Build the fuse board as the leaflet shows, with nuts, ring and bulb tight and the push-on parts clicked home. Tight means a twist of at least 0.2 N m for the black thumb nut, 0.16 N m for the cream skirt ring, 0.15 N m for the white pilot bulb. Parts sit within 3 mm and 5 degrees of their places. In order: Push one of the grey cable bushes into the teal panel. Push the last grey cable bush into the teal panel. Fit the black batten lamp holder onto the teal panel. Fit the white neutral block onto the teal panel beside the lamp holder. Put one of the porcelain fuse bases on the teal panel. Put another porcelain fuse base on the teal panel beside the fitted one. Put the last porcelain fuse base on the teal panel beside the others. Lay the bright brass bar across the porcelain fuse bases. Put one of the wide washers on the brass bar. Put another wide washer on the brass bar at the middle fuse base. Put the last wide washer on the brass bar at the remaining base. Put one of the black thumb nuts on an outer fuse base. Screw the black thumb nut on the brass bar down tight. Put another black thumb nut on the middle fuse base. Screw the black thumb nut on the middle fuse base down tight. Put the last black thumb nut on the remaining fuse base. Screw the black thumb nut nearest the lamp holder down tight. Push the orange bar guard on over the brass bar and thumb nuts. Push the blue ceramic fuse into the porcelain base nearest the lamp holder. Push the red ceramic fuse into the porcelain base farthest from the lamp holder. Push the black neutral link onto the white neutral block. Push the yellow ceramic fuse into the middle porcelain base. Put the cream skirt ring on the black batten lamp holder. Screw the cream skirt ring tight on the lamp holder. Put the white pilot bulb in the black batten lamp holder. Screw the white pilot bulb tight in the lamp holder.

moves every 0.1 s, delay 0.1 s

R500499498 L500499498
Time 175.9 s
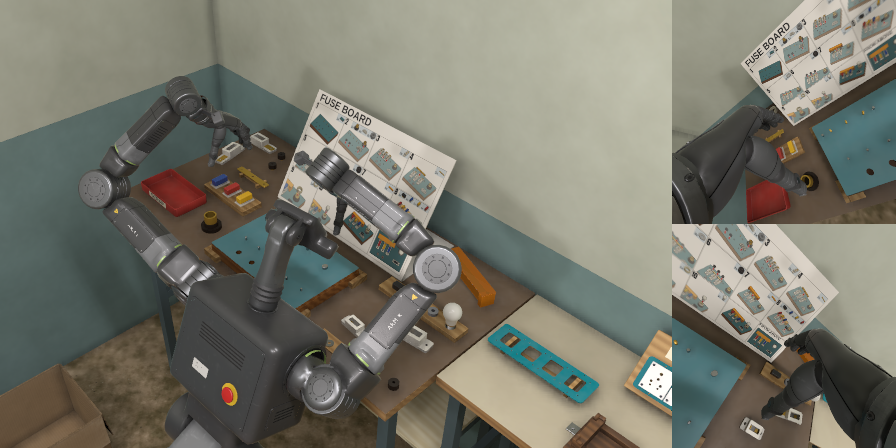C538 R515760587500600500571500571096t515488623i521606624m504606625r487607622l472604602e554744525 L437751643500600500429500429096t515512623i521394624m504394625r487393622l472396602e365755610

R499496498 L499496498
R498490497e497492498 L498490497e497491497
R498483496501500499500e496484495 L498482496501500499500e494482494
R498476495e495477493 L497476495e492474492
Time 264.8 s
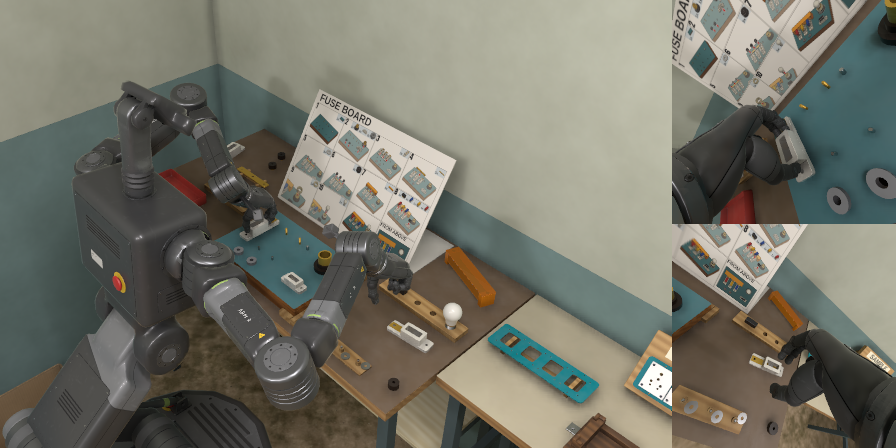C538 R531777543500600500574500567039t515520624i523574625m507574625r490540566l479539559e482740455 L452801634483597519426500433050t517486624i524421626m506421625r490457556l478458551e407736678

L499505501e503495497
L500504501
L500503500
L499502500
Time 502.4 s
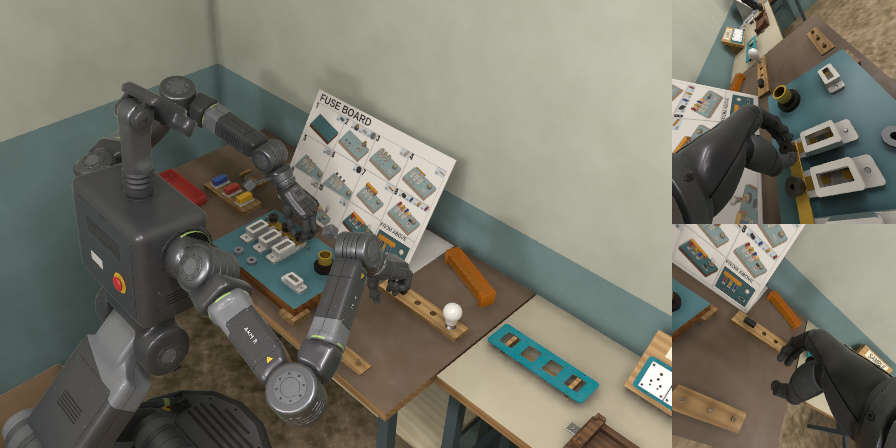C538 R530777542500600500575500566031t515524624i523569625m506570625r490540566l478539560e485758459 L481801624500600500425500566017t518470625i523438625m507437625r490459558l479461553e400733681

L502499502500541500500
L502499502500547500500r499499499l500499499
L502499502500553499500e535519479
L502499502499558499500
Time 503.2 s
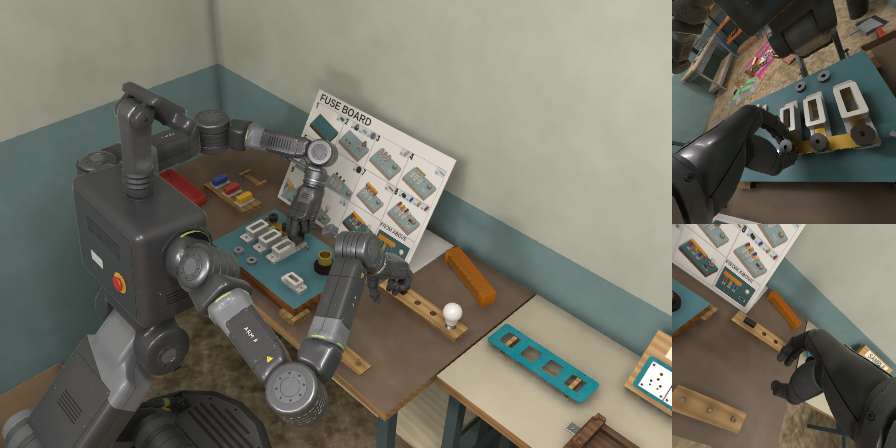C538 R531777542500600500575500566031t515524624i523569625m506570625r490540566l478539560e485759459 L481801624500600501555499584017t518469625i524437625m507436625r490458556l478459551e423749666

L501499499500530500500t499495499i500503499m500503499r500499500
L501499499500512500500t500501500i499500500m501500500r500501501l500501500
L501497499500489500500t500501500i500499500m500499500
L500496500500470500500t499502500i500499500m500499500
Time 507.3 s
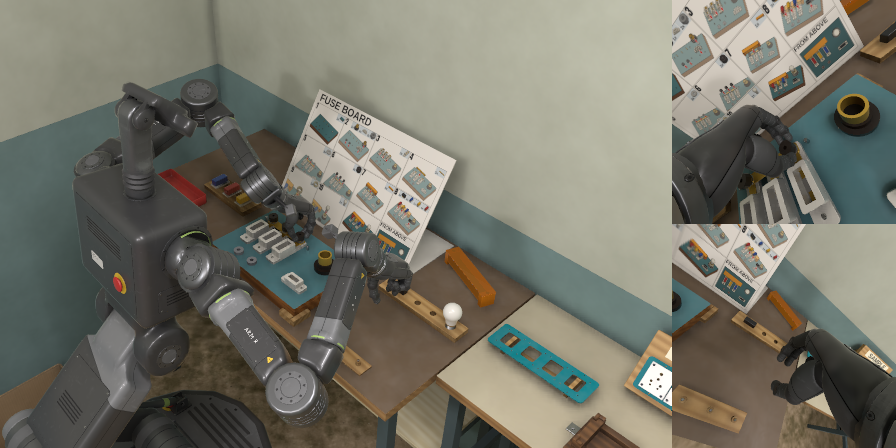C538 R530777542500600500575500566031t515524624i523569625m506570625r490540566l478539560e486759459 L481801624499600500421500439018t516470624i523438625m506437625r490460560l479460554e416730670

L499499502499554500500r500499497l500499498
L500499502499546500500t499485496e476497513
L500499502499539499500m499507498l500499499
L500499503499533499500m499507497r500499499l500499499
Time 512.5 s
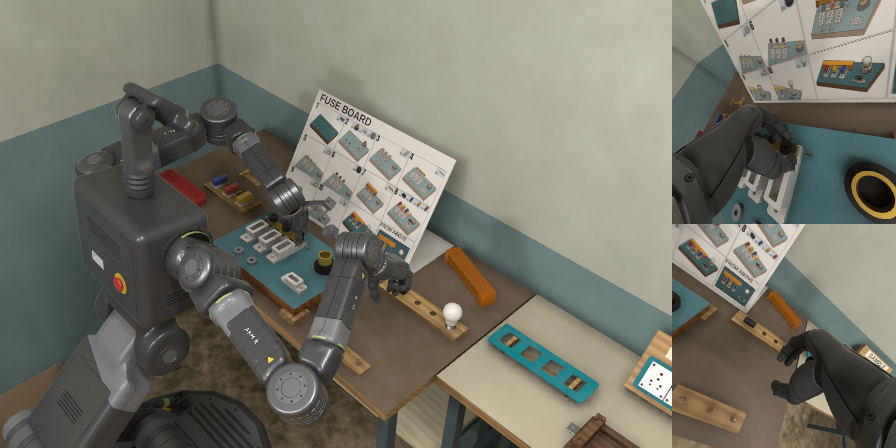C538 R531777542500600500575500566031t515524624i523569625m506570625r490540566l478539560e486759459 L481801624500600500493500400024t515473624i523435625m506433625r490460566l479460559e430736658

L498500500500502500500t500496500i500499500m500505500
L498500500500510500500t499501500i500499500m500505500e496494504
L499500501500521500500t500498499i500503499m500501499
L499501501500532500500t500487496i499509498m500505497r500500498l500500499
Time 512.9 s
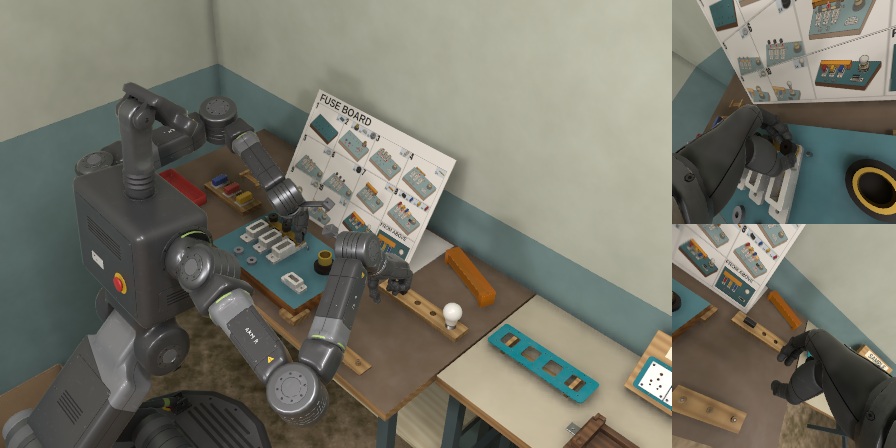C538 R531777542500600500575500566031t515524624i523569625m506570625r490540566l478539560e486758459 L481801624500600500484500401021t516472625i524436625m506437626r490460566l479460559e429735658

L499501501500540500500t501478493i499512497m500508496r500500497l500500497e479491521
L499500501500545500500r500500497
L499500501500545500500t502477492i498511496m499508497r500500497l501500498e471492525
L500500501499546500500t502475491i498513496m499509497r500500497l501499498
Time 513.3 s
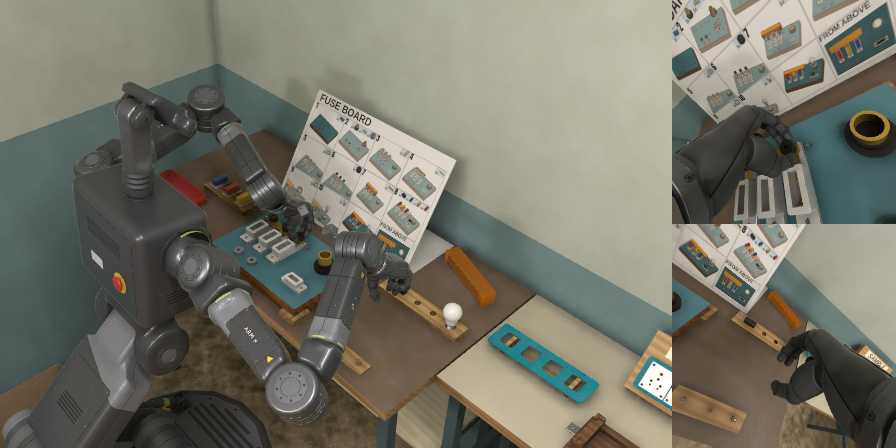C538 R530777542500600500575500566031t515524624i523569625m506570625r490540566l478539560e485758459 L481802624500600501433500426017t516470624i524438625m507438624r490460563l479460557e421732666

L500500501499546500500t502472489i497514495m499510496r500500497l501499498e466497525
L500500501500546500500i498515495m500509496r500500497l500500498
L500500501500546499500t499472489r500499497l500500498
L500499501499542499500l500500498e476498513
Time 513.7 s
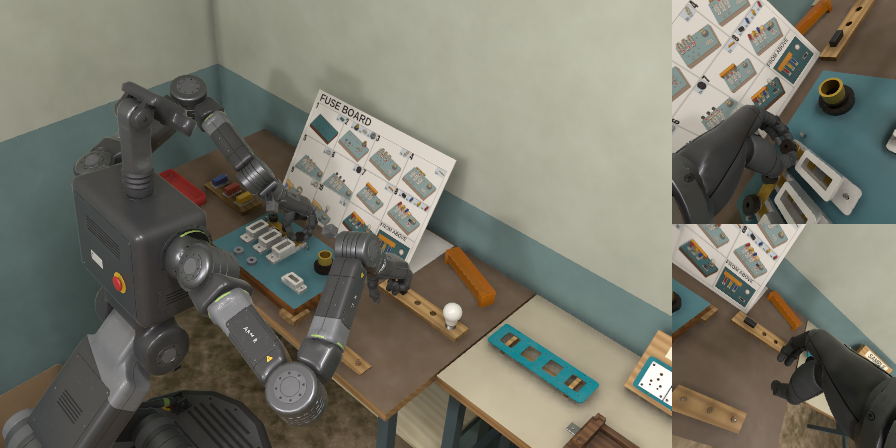C538 R530777542500600500575500566031t515524624i523569625m506570625r490540566l478539560e485758459 L481802624499600501402500481016t519469624i524438625m505440624r490460559l479460554e408730676

L500499501499537500500
L501499500500524500500t495474490r500499498l500499498
L501499500500511499500
hold
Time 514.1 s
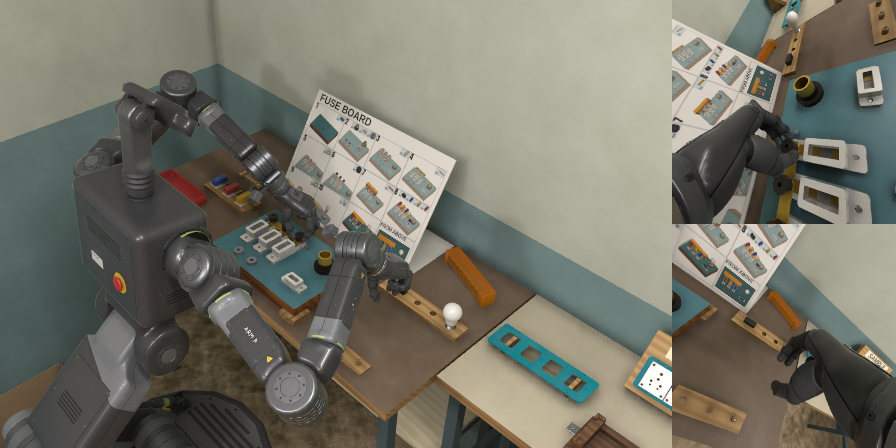C538 R531777542500600500575500566031t515524624i523569625m506570625r490540566l478539560e485759459 L481802624500600501403500524015t522469624i525438626m505441624r490459557l478459552e401729680

Lt492474489m501507497r500498499
hold
L500499500500502500500
L500499500500506500500t491474489
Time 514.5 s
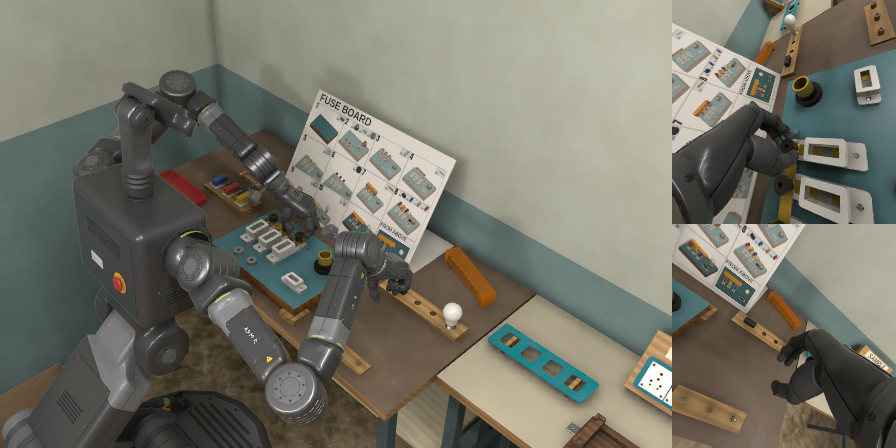C538 R531777542500600500575500566031t515524624i523569625m506570625r490540566l478539560e485759459 L481802625500600500403500525015t521469624i525438626m505440624r490457556l478459551e401729680

L500499500500510500500e500496499
L500499500499512500500t490474489i496516494
L501499499499511500500
L501499499500507500500t489474489m501507497
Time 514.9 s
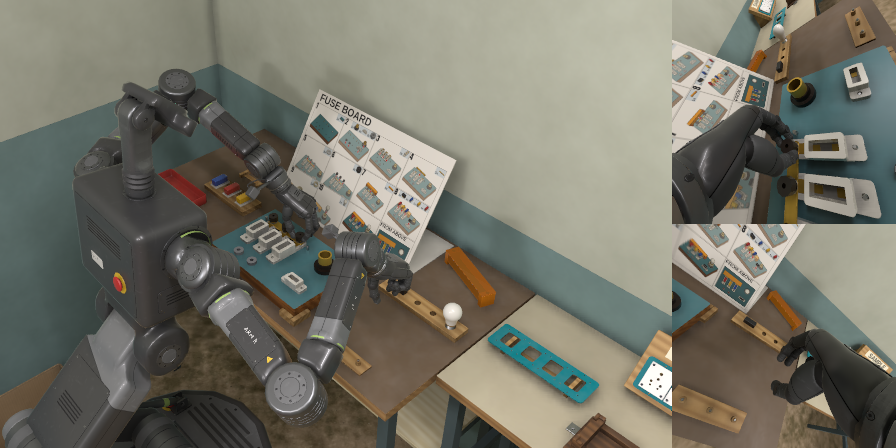C538 R531777542500600500575500566031t515524624i523569625m506570625r490540566l478539560e485759459 L481802625500600500407500538015t521469624i524438626m505441624r490457556l478459551e400728680

L500499499
Lt488474489m501506497
hold
L499499500500500500500
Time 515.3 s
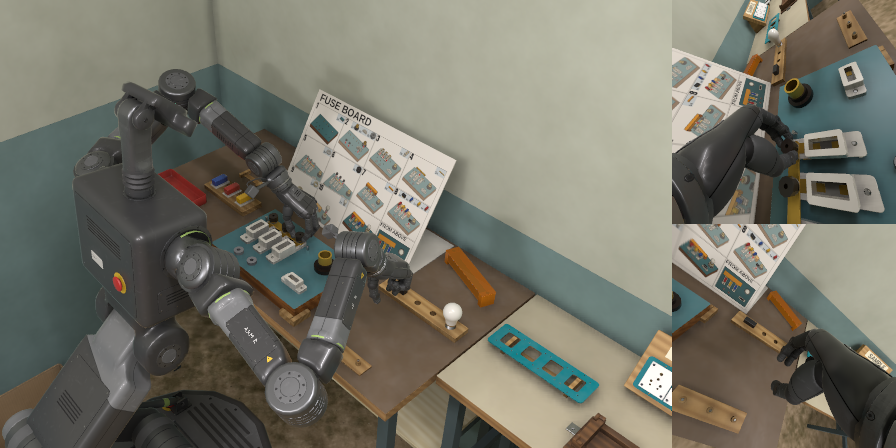C538 R531777542500600500575500566031t515524624i523569625m506570625r490540566l478539560e485759459 L481802624500600500409500541015t520469624i524438626m505441624r490457556l478459551e400728680

hold
Lt488474489
hold
hold
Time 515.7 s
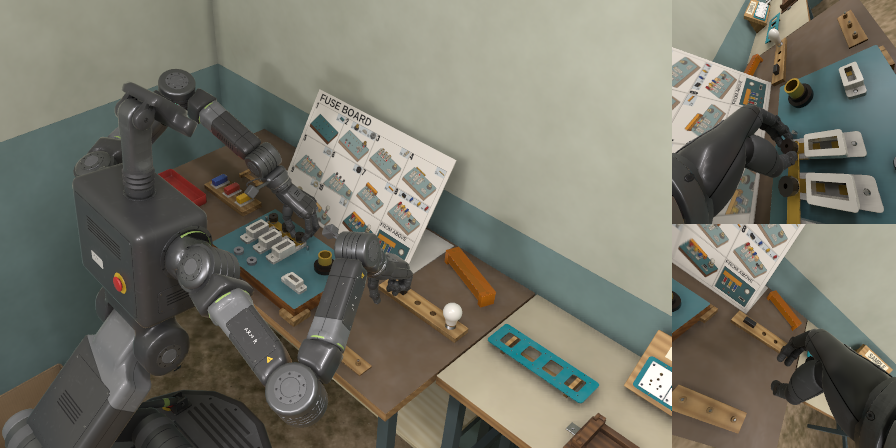C538 R531777542500600500575500566031t515524624i523569625m506570625r490540566l478539560e485759459 L481802624501600500409500541016t518469624i524437626m505440624r490457556l478459551e400728680

L499499501500500500500
hold
hold
hold
L500499500500502500500t494484495i498510497m501504499
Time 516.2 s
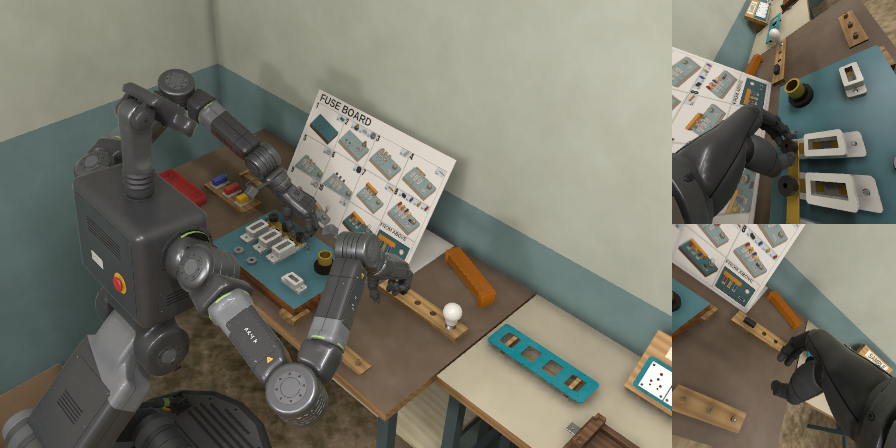C538 R531777542500600500575500566031t515524624i523569625m506570625r490540566l478539560e485759459 L481802625501600500408501540016t516469624i524437626m506440624r490457556l478459551e400728680

L501499500500503501500t499497500i500502500m500501500
Lt500501500i500499500m500499500
L500500500500500500500i500498500m500498500
L500500500500499500500t499501499i500498500m500497500
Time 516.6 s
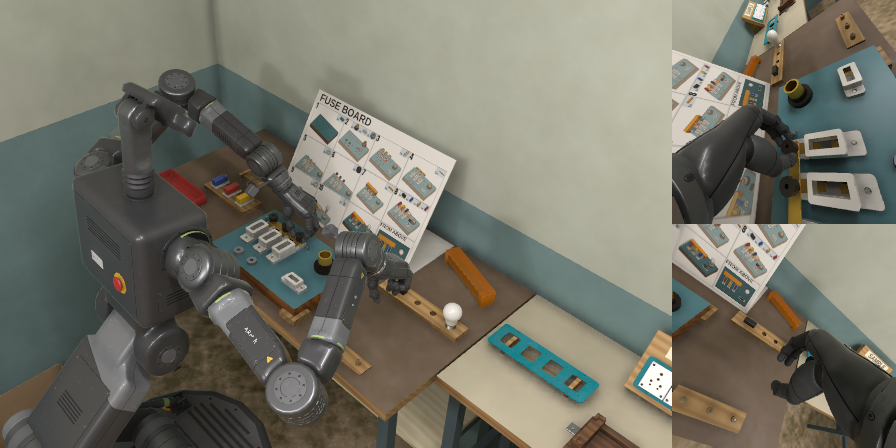C538 R530777542500600500575500566031t515524624i523569625m506570625r490540566l478539560e485759459 L481802624500600500409500542019t517472625i525436626m505439624r490457556l478459551e400728680

Lt499501499i500497500m500497500
Lt498504499i500494499m500493500r500502502l500501501
Lt498504500i499496500r500501504l500501503
Li499498500m501496501r500503505l501503504
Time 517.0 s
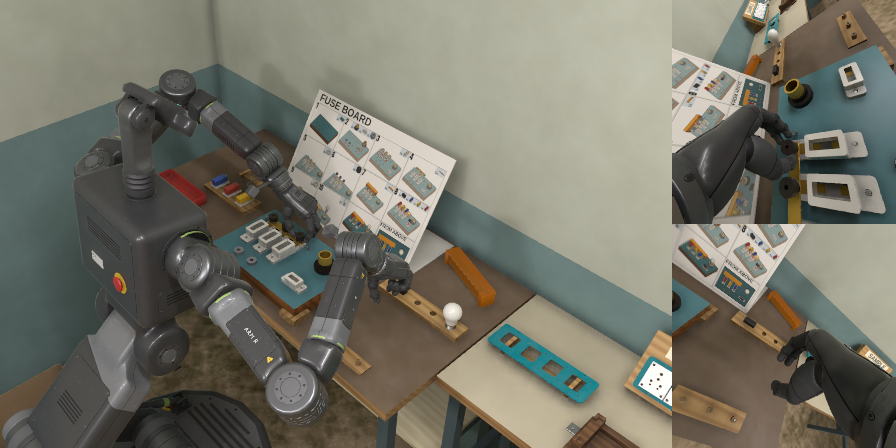C538 R531777542500600500575500566031t515524624i523569625m506570625r490540566l478539560e485759459 L481802624500600500409500542028t516475624i524431625m506433624r490458557l478459552e400728680

R503500505500501500500t500494500i500507500m500506500 L498493500t499501501m501498501r500501506l501501505
R511502512500502500500t500488500i500512500m500511500 L498483500
R522504521500504500500t500488500i500512500m500512500 L494475504500498500500t500499500r499499503l500500503
R531506530500506500500t500492500 L487473510500496500500r500500502
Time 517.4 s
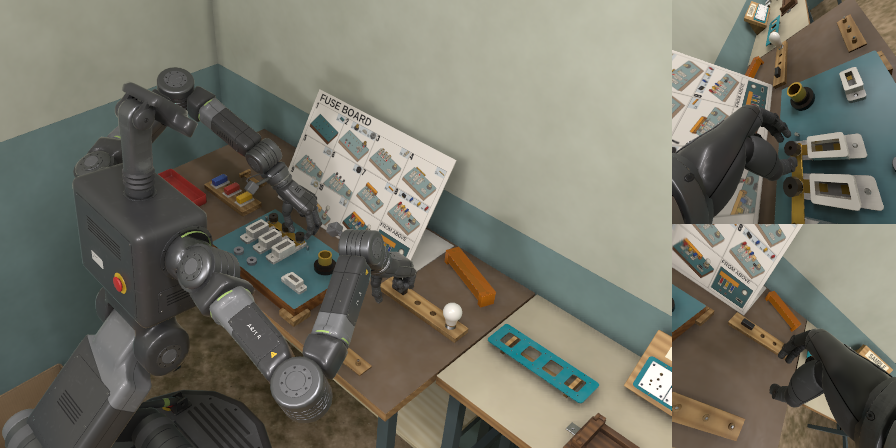C538 R534778545500600500576500565048t515516624i523578625m506578625r490540566l478539560e488756460 L481797624500600500409500541032t515477625i524430626m506430625r490459563l479461557e400727680

R538507537500507500500m500503500 L476476519500492500500r500500502l500500502e469483507
R540508540500507500500 L466481527500487500500e457485510
R541509540500507499500 L458487533500484500500r500500501e448491511
R541508540500508499500 L455489535499484500500e442496510
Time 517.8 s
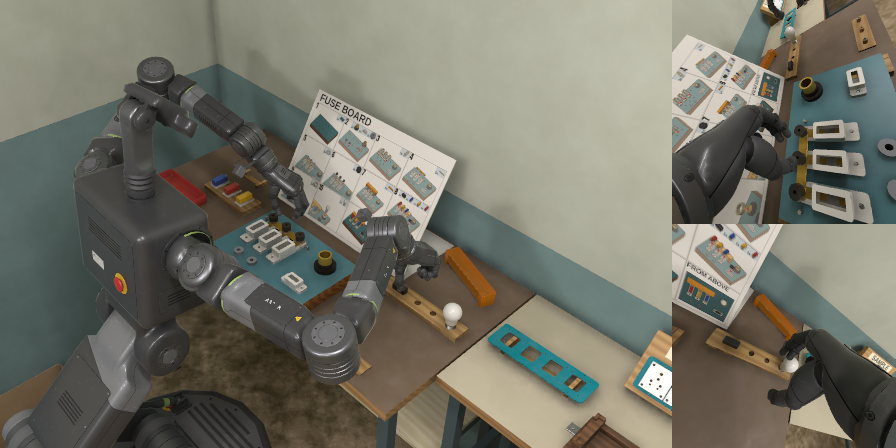C538 R548781558499600500581501558058t515511624i524583625m506583625r490540566l478539560e500741470 L473790631500600501405500531031t515476624i524430626m506430625r490459565l479461559e387721683

R541509540501508499500 L453493535500484501500e442502507
R542508540501508499500 L454492535500483501500e441505503
R542509540501508499500 L454493535500483501500e441509499
R542508540500507499500 L455492535500483500500e439511495
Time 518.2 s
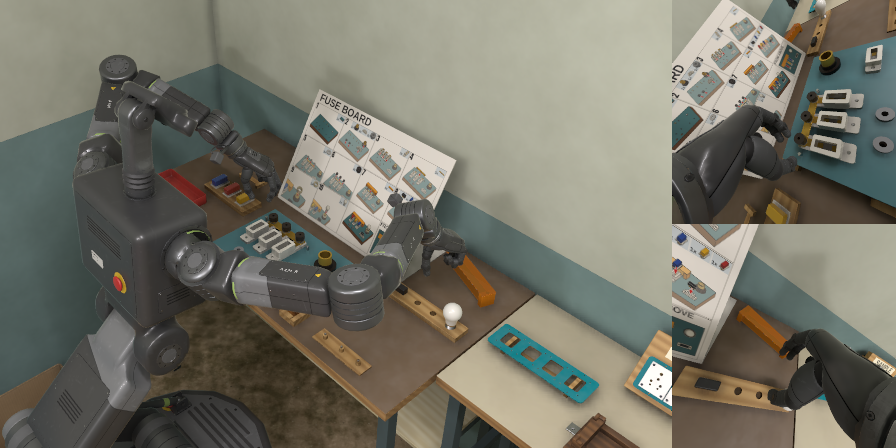C538 R568785576499600500588501548058t515510624i524583625m506583625r490540566l478539560e512729490 L452786648500600500400500504031t515476624i524430626m506430625r490459566l479461559e363721687

R541509540500507499500 L454492536500483500500
R540512539501508499500 L454492535500483501500
R535518533501507499500 L454493535500484501500
R526524524501505498500 L454493535501484501500
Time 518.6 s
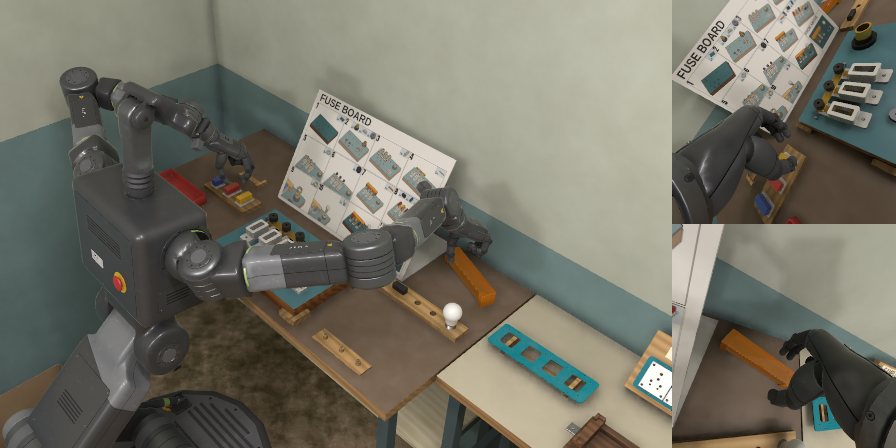C538 R585791592498600500592501539058t515510624i524583625m506583625r490540566l478539560e519728515 L434783663501600499402501480031t515476624i524430626m507430625r490459566l479461559e337728683

R515526514 L454492535501483501500
R507523506500501499500 L454491535500483501500
R502515500 L454492535500483501500
L454492536500483501500
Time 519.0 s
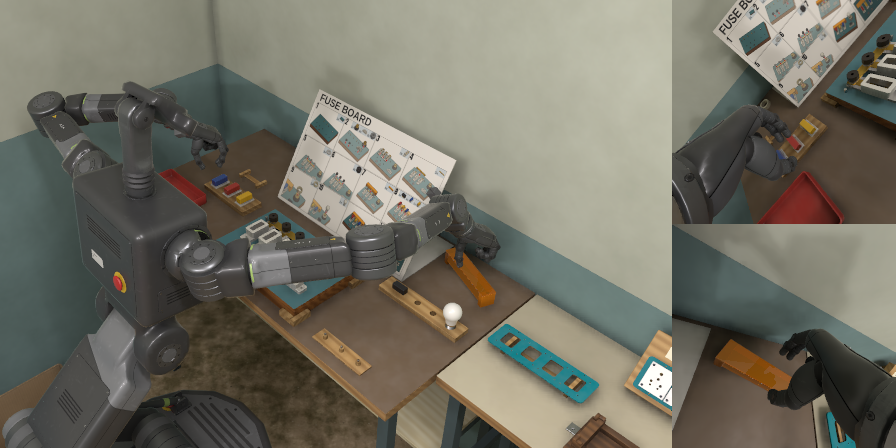C538 R591800597499600500593501536058t515510624i524583625m506583625r490540566l478539560e521735527 L418780676501600500408501460031t515476624i524430626m507430625r490459566l479461559e317741674

L456492535500484501500e477529477
L459493532500485501500e482526480
L467494526501488501500e488519485
L477495518501491501500e494511491
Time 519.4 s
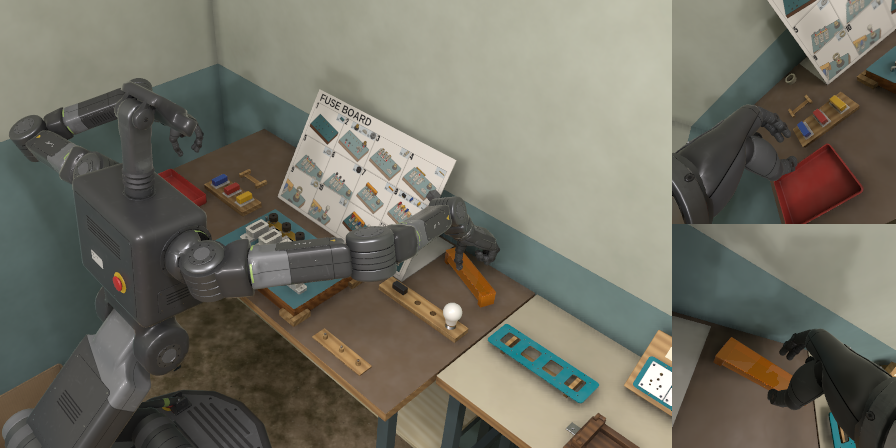C538 R591802597500600500593500536058t515510624i524583625m506583625r490540566l478539560e521736527 L398777691501600499421500438031t515476624i524430626m507430625r490459566l479461559e306754665

L487497510500495501500
hold
hold
hold
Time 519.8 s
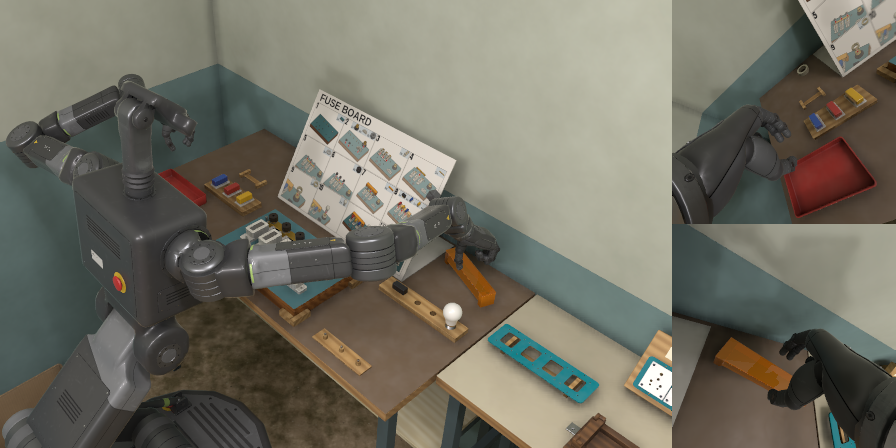C538 R591802597500600500593500536058t515510624i524583625m506583625r490540566l478539560e521736527 L394777696500600500426500433031t515476624i524430626m507430625r490459566l479461559e304757662

hold
hold
hold
R500499499
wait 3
R498508501
R496516502501501500500
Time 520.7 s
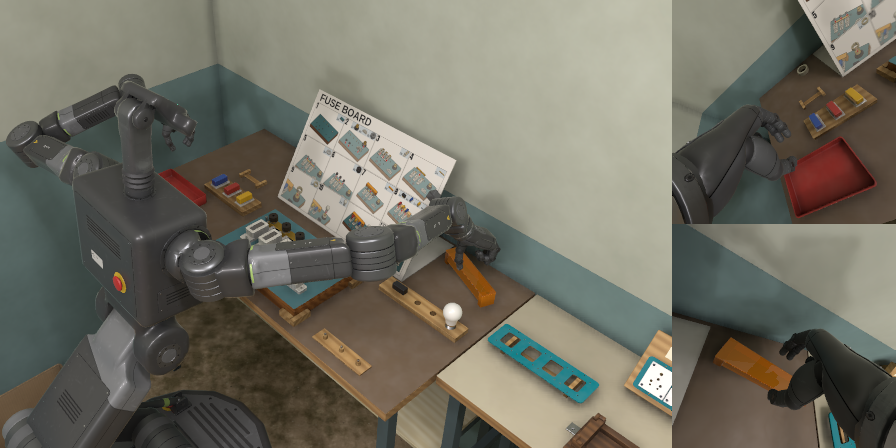C538 R591802597500600500593500536058t515510624i524583625m506583625r490540566l478539560e521736527 L394777696500600500425500433031t515476624i524430626m507430625r490459566l479461559e304757662

R497519502
R499516500t500504500i500497500m500497500
R500509500500501499500t500506500i500495500m500495500
R499503499i500495500m500495500
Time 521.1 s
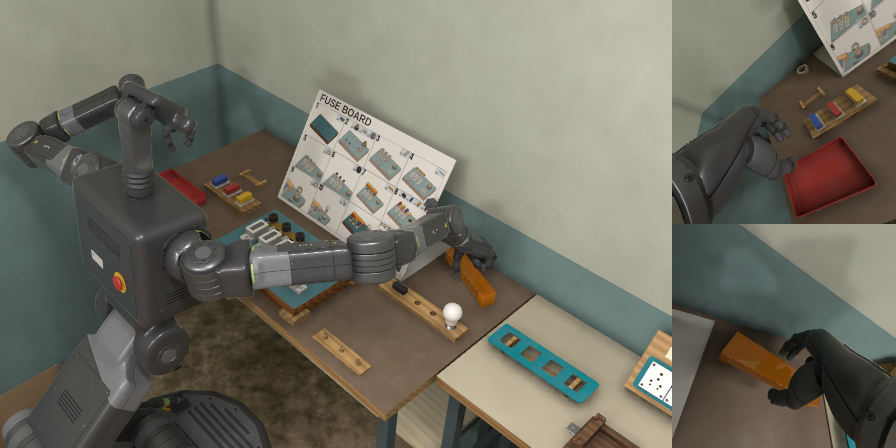C538 R590809598500600500594500535054t515512624i523581625m506582625r490540566l478539560e521739529 L394777696500600500425500433031t515476624i524430626m507430625r490459566l479461559e304757662

R499499499500500500500t500504500i500495500m500495500
R500498499500499500500t500504500i500495500m500495500
R500499499t500504500i500496500m500495500
Rt500504500i500496500m500495500
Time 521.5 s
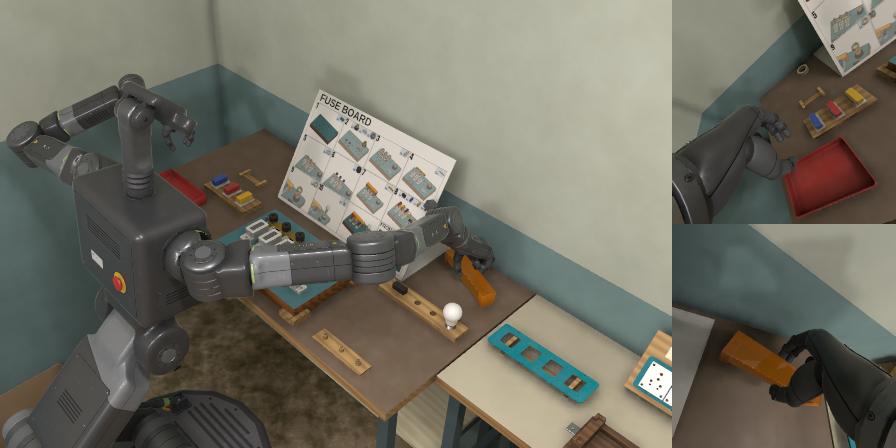C538 R590810598500600500594500535042t515518624i523575625m506575625r490540566l478539560e521739529 L394777696500600500425500433031t515476624i524430626m507430625r490459566l479461559e304757662

Rt500504500i500496500m500495500
Rt500499500i500496500m501500500
Rt500504499i500499500m500498499
Rt501515497i499495499m500493498r500501498l501501498
Rt502525494i499491498m499489497r500500497
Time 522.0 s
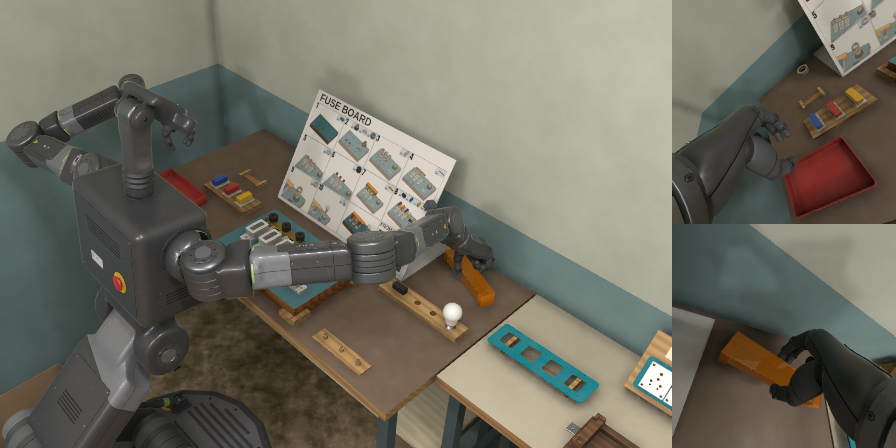C538 R590810598500600500594500535038t515519624i524572625m507572625r490540566l478539560e521739529 L394777696500600500425500433031t515476624i524430626m507430625r490459566l479461559e304757662

R500492499t502526493i499489497m499488496l501501497
R500480499i499487497m499486496r500500497e499490497
R499468499t502525493r500500497l501500498e498483495
R498461498r500500497l500500498e498480495
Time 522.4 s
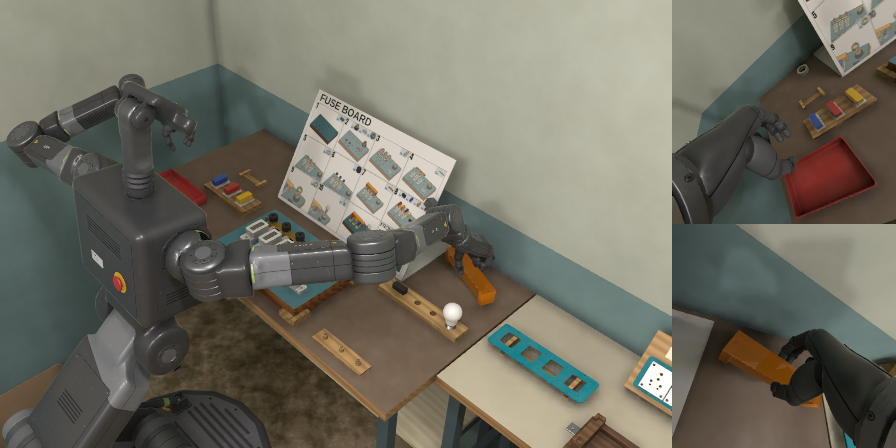C538 R590806598500600500594500535035t515522624i523571625m506571625r490540563l479540557e521738528 L394777696500600500425500433031t515476624i524430626m507430625r490459566l479461559e304757662

R498457497r500500497l500500498
R497457497
R496457497r500501497l500501498
R495458495
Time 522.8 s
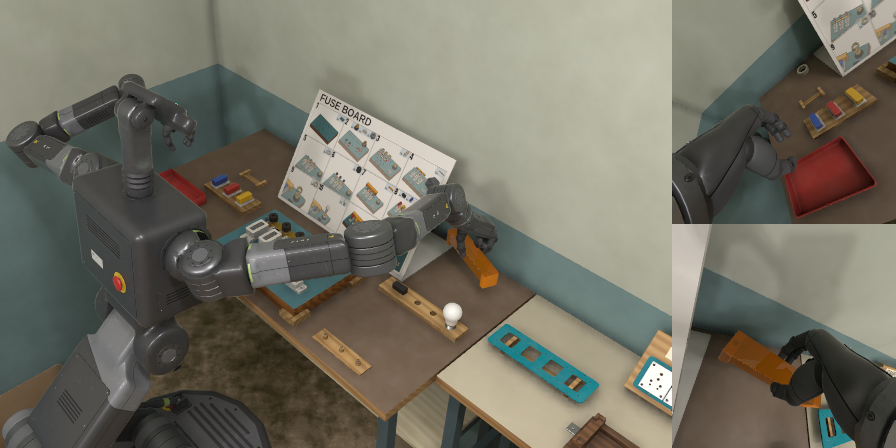C538 R589790597500600500594499535034t515522624i523571625m506571625r490540559l479540554e520730525 L394777696500600500425500433031t515476624i524430626m507430625r490459566l479461559e304757662

R494457493
R492457492r500501499l500501498e495482490
R487458488e494479486
R481459481
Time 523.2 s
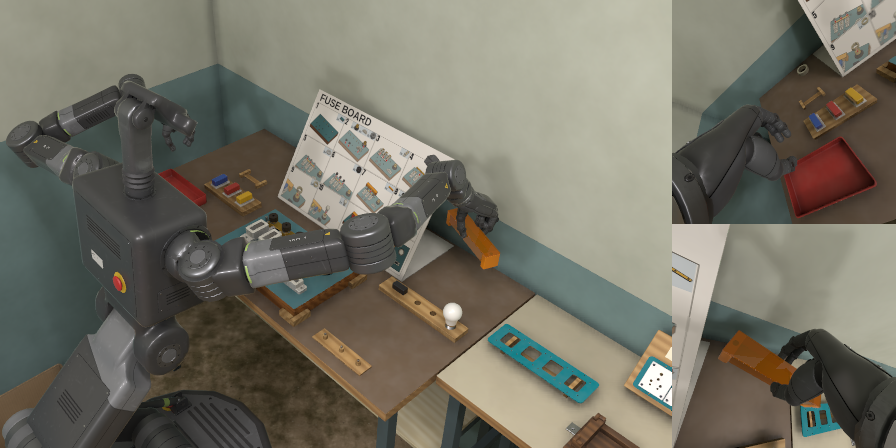C538 R587773595500600501594499535034t515522624i523571625m506571625r490541557l478541552e518723521 L394777695500600500425500433031t515476624i524430626m507430625r490459566l479461559e304757662

R474467475r500501499
R468480471
R462493471
R454500476500498501500e490503460
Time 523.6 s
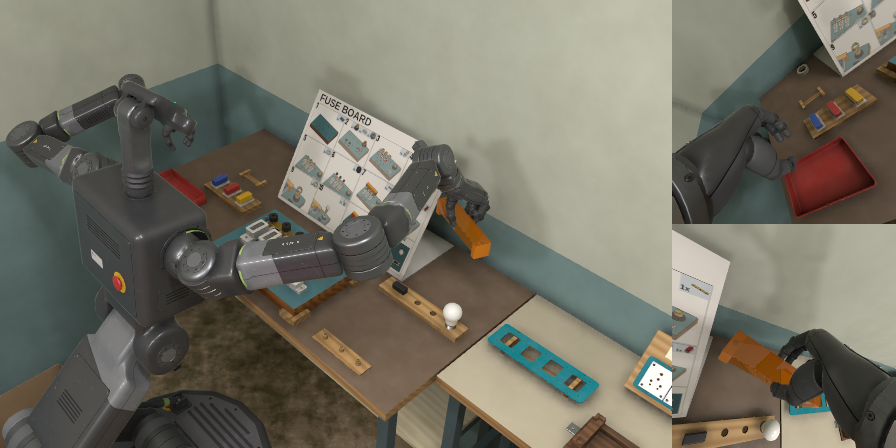C538 R577760586501600501594499535034t515522624i523571625m506571625r490542556l478542551e515718508 L394777695500600500425500433031t515476624i524430626m507430625r490459566l479461559e304756662

R448504486500497501500
R445508499499496501500
R447510512499496501500 L500499500
R450511522500495501500e500493507
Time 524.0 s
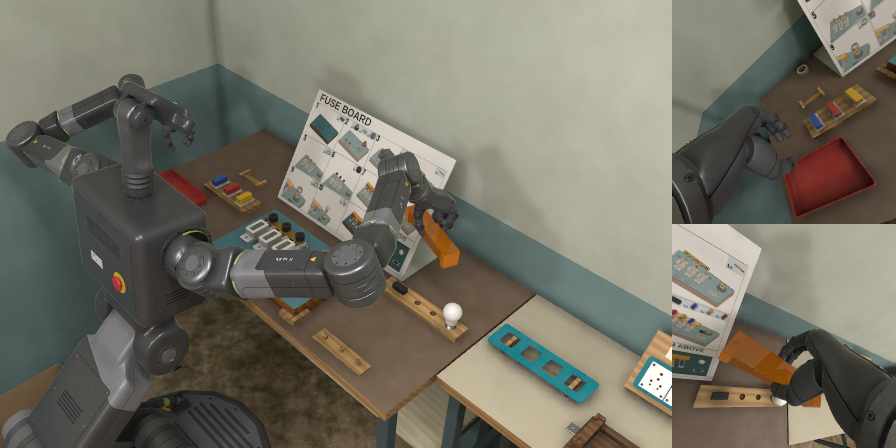C538 R557762581501600501592499538034t515522624i523571625m506571625r490542556l478542551e511720495 L394776695500600500425500433031t515476624i524430626m507430625r490459566l479461559e304756662

R452512527500494501500
R453512529500494501500
R453511530500495500500
R453511530500495500500e503486530
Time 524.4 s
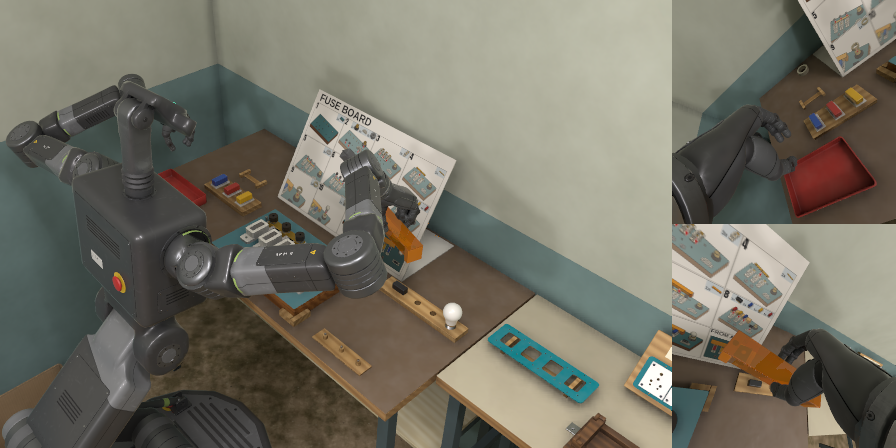C538 R537766591500600500589499545034t515522624i524571625m506571625r490542556l478542551e512717500 L394776695500600500425500433031t515476624i524430626m507430625r490459566l479461559e304756662

R453511530500494501500
R454511530500494501500
R455511529500495500500
R454511529500495500500e498489544
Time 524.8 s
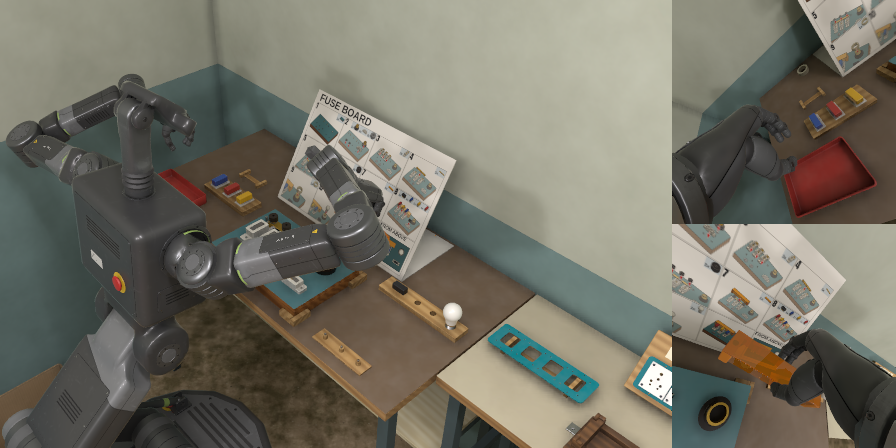C538 R517771604500600500586500552034t515522624i524571625m506571625r490542556l478542551e513712514 L394776695500600500425500433031t515476624i524430626m507430625r490459566l479461559e304756662

R453511530500494501500e495489546
R454511530501494501500e492491547 L500499499
R454511529501494500500e490494548
R454511529500494500500e487495550
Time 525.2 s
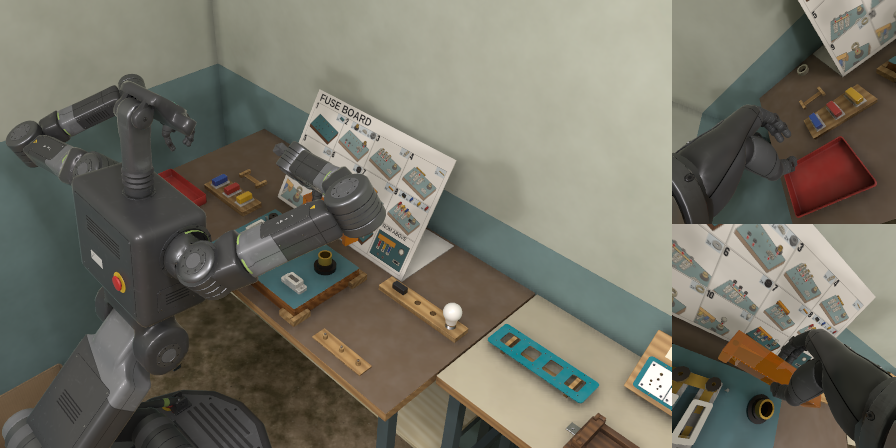C538 R501775615500600500582500557034t515522624i524571625m506571625r490542556l478542551e512708533 L394777695500600500425500433031t515476624i524430626m507430625r490459566l479461559e304756662

R455513528500495501500
R457515528501495501500
R463521523501495500500t501526493m500487495r500501500
R473525517500496500500
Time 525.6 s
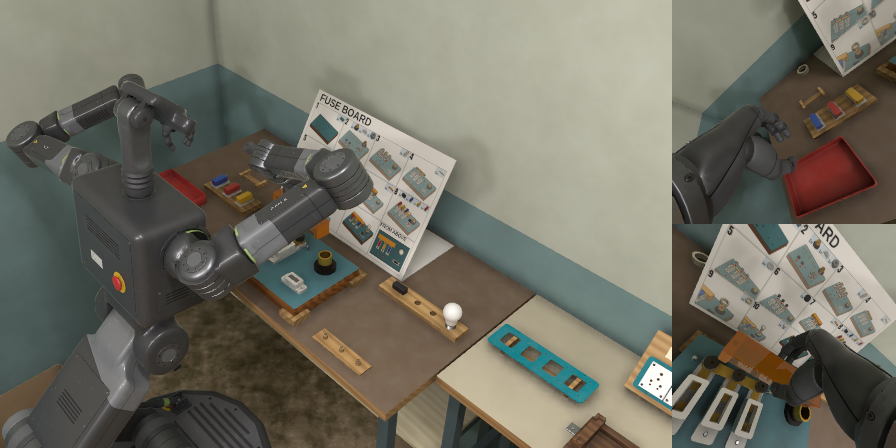C538 R482781628500600500577500563034t515522624i524571625m506571625r490542556l478542551e506708553 L394777696500600500425500433031t515476624i524430626m507430625r490459566l479461559e304757662

R485526509e492511525
R494522503
R499515499
hold
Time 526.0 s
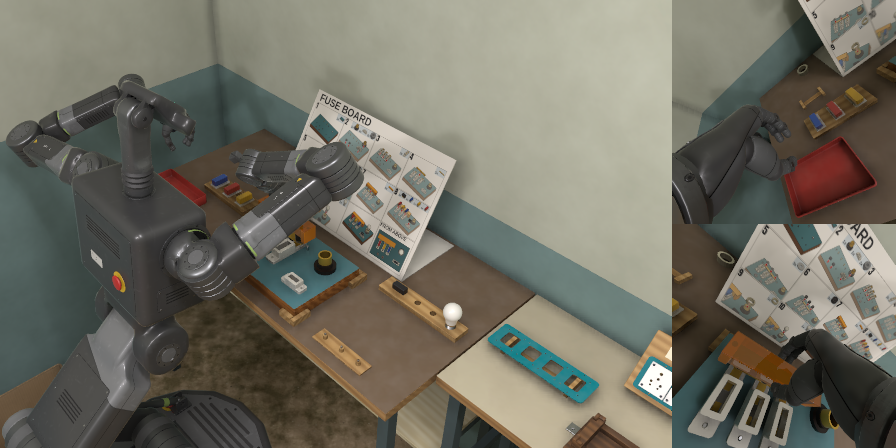C538 R472792635500600500574500567034t514521624i524571625m506571625r490543556l478542551e503712564 L394777696500600500425500433031t515476624i524430626m507430625r490459566l479461559e304756662

hold
hold
hold
hold
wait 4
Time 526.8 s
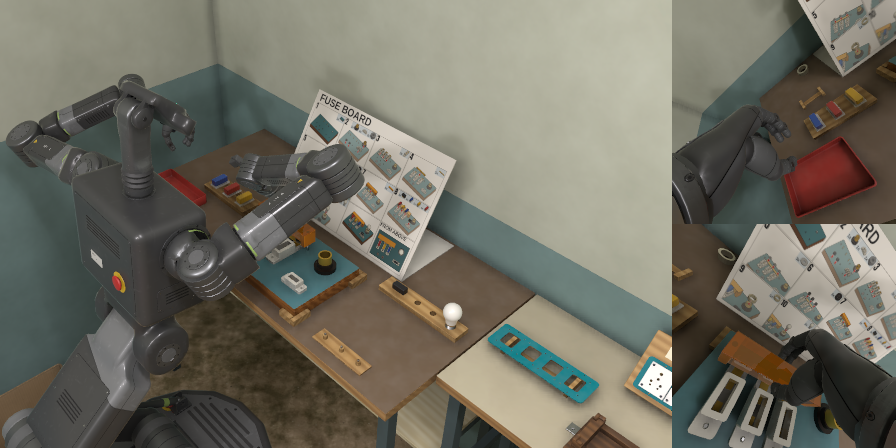C538 R472794634500600500574500567034t514521624i524571625m506571625r490543556l478542551e504713565 L394777695500600500425500433031t515476624i524430626m507430625r490459566l479461559e304756662

hold
hold
R501500499
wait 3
R500500499
R500502499501501500500
R500504498
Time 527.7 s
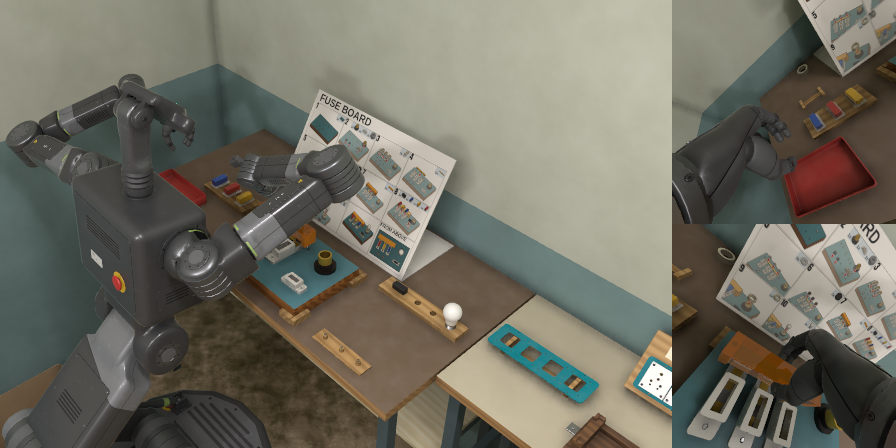C538 R472794634500600500574500567034t514521624i524571625m506571625r490543556l478542551e504714565 L394777695500600500425500433031t515476624i524430626m507430625r490459566l479461559e304756662

R501505498500501500500
R501505498
R500504499
R500504499
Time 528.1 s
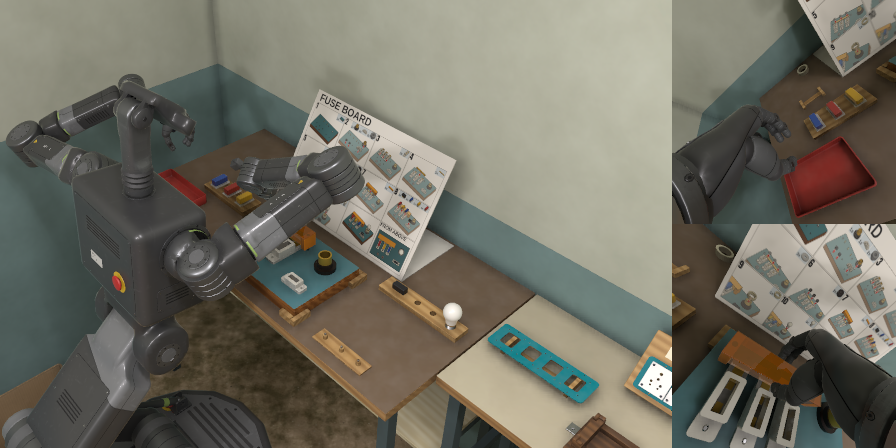C538 R472797634500600500575500566034t514521624i524571625m506571625r490543556l478542551e504715566 L394777695500600500425500433031t515476624i524430626m507430625r490459566l479461559e304756662

R500505499
R500507499t503526493
R500510499
R501500500500500500500
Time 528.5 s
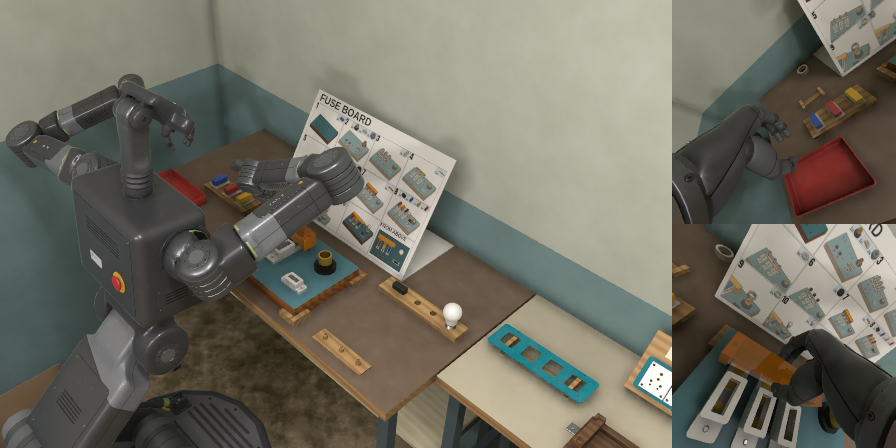C538 R472797634501600501575499566034t514521624i524570625m506571625r490543556l478542551e504716566 L393776695500600500425500433031t515476624i524430626m507430625r490459566l479461559e304756662

R501499499
hold
hold
hold
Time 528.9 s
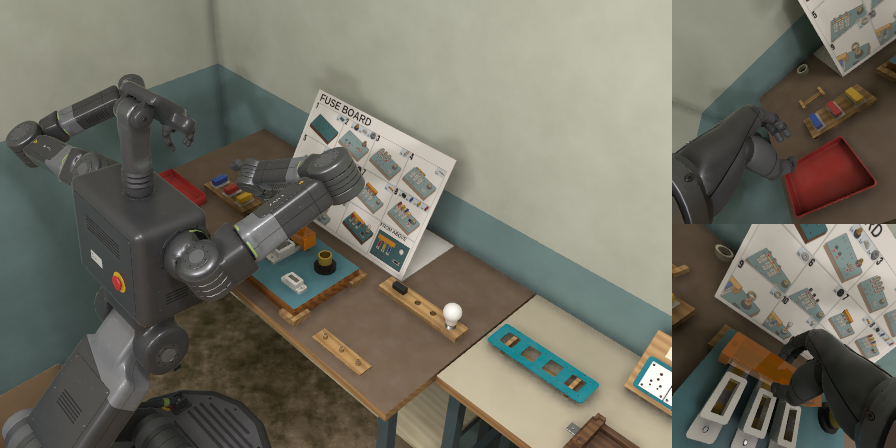C538 R472797634501600501575499566034t514521624i524570625m506571625r490543556l478542551e504716566 L394777696500600500425500433031t515476624i524430626m507430625r490459566l479461559e304756662

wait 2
R500501499
R500502499
R500503499499500501500
hold
